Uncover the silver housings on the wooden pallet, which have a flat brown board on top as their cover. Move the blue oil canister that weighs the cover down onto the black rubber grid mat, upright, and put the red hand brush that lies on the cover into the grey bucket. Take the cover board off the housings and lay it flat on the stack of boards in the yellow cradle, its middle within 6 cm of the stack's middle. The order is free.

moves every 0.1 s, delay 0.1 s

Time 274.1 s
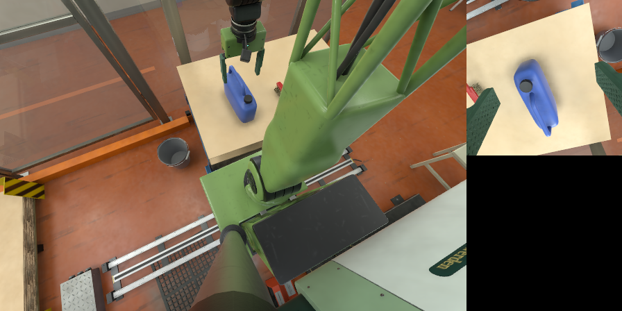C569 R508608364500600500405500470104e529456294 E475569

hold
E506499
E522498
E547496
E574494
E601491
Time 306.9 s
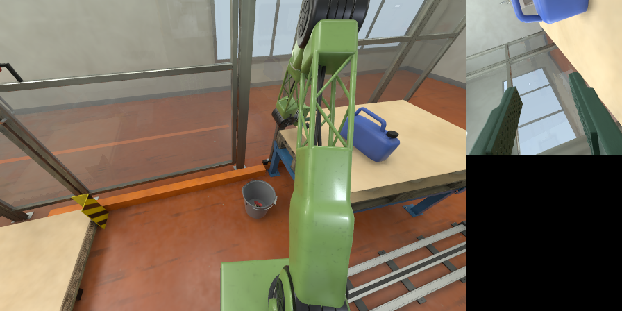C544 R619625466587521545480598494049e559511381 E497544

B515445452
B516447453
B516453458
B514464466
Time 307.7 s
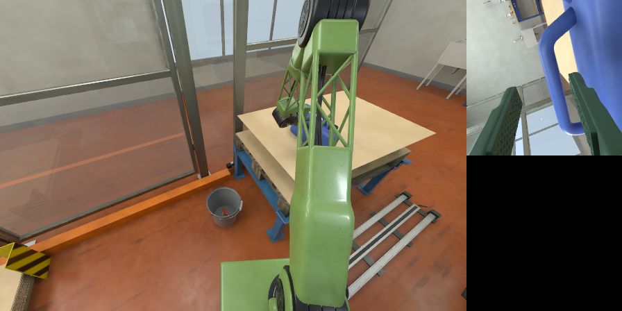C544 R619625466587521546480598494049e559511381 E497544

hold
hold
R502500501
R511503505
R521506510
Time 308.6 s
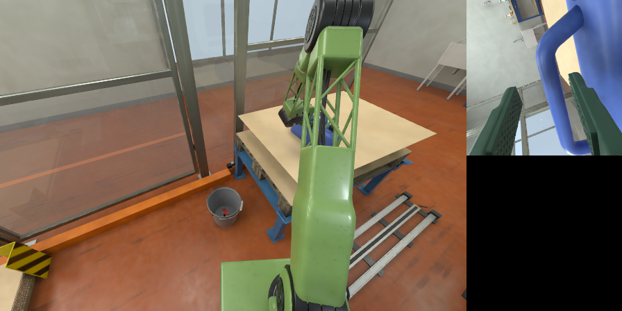C544 R632628472587521545480598494049e569516385 E497544

R525507513
R517504509
R509502504
hold
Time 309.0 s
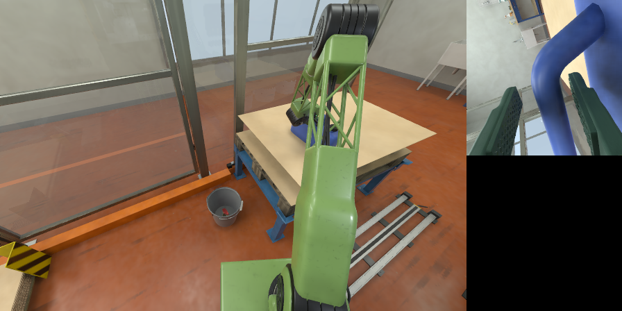C544 R642630477587521545480598494049e575520388 E497544

hold
R499500500500499500460
R500500500500500500460
R500500500500500500460
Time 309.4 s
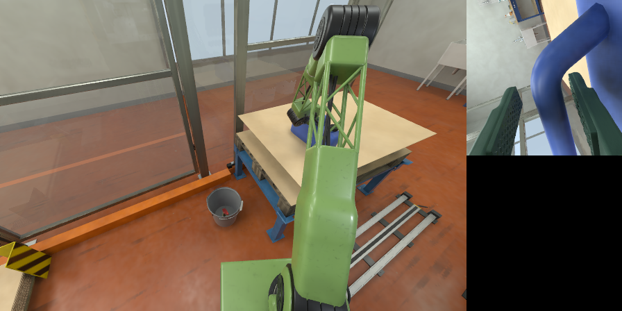C544 R642631477586521546480598494045e575520387 E497544

R500500500500500500460
hold
hold
hold
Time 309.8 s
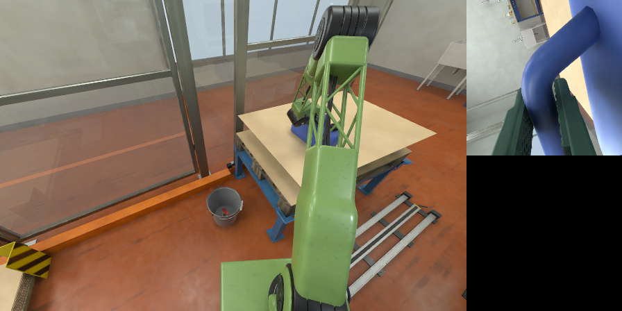C544 R642631477587521545480598493021e575520388 E497544

hold
R499489499
R498480499
R493472496
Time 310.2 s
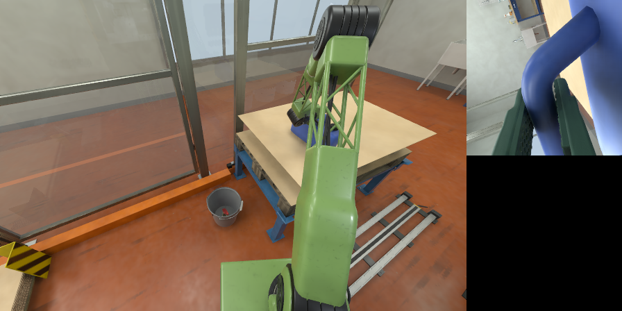C544 R642629477587521545480598493021e574518385 E497544

R487470493
R477476487
R469484482
R461493477501500501500
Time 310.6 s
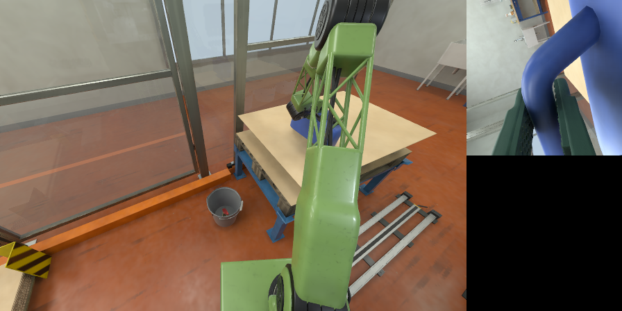C544 R637619474587521546480598493021e570511380 E497544

R456493473
R456495474
R461496476
R468497481
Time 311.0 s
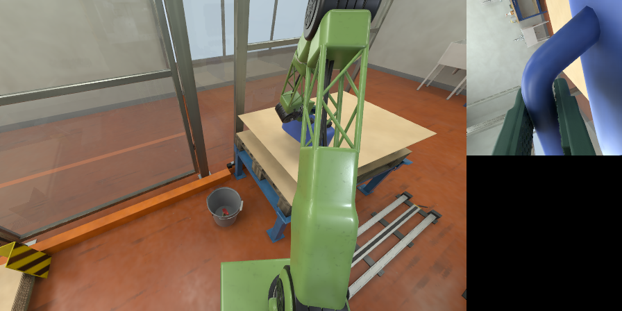C544 R619617464586521546480598493021e559505374 E497544

R474497484
R482497489
R488497492
R494499496
